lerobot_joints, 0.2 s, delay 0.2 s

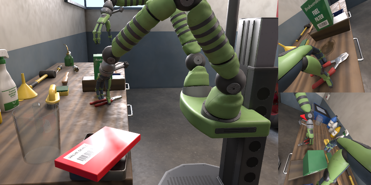R joints 2 14 9 84 10 64 -62, 607 -219 274, 0 0 -100, 47 88 0, 118, tips 15 -27 141, 23 109 144, 6 110 144. L joints -9 29 3 110 14 22 -62, 593 74 16, -2 3 -100, -53 85 4, 63, tips 15 -4 146, 23 -85 144, 6 -79 144. Torso joints 391. Camera 511 1137 374, -7 -95 -29, -100 8 0
{"right_j1.pos": 2.2, "right_j2.pos": 14.3, "right_j3.pos": 8.8, "right_j4.pos": 83.5, "right_j5.pos": 10.1, "right_j6.pos": 64.5, "right_j7.pos": -61.8, "right_grip.pos": 100, "right_thumb_x.pos": 15.3, "right_thumb_y.pos": -26.8, "right_thumb_z.pos": 141.1, "right_index_x.pos": 22.9, "right_index_y.pos": 109.2, "right_index_z.pos": 143.9, "right_middle_x.pos": 5.7, "right_middle_y.pos": 109.7, "right_middle_z.pos": 143.9, "left_j1.pos": -9.0, "left_j2.pos": 29.3, "left_j3.pos": 3.1, "left_j4.pos": 109.8, "left_j5.pos": 13.6, "left_j6.pos": 22.0, "left_j7.pos": -61.9, "left_grip.pos": 53, "left_thumb_x.pos": 14.9, "left_thumb_y.pos": -3.6, "left_thumb_z.pos": 145.6, "left_index_x.pos": 23.1, "left_index_y.pos": -84.5, "left_index_z.pos": 143.5, "left_middle_x.pos": 6.4, "left_middle_y.pos": -78.8, "left_middle_z.pos": 143.7, "t1.pos": 391.2}

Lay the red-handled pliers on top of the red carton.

{"right_j1.pos": 2.2, "right_j2.pos": 14.4, "right_j3.pos": 8.8, "right_j4.pos": 83.4, "right_j5.pos": 10.0, "right_j6.pos": 64.5, "right_j7.pos": -61.7, "right_grip.pos": 100, "right_thumb_x.pos": 15.4, "right_thumb_y.pos": -27.1, "right_thumb_z.pos": 140.9, "right_index_x.pos": 22.9, "right_index_y.pos": 109.4, "right_index_z.pos": 143.8, "right_middle_x.pos": 5.7, "right_middle_y.pos": 109.9, "right_middle_z.pos": 143.8, "left_j1.pos": -9.8, "left_j2.pos": 29.5, "left_j3.pos": 2.1, "left_j4.pos": 109.8, "left_j5.pos": 12.9, "left_j6.pos": 22.4, "left_j7.pos": -61.2, "left_grip.pos": 43, "left_thumb_x.pos": 15.0, "left_thumb_y.pos": -11.9, "left_thumb_z.pos": 145.8, "left_index_x.pos": 23.2, "left_index_y.pos": -78.1, "left_index_z.pos": 143.4, "left_middle_x.pos": 6.4, "left_middle_y.pos": -79.3, "left_middle_z.pos": 143.8, "t1.pos": 390.9}
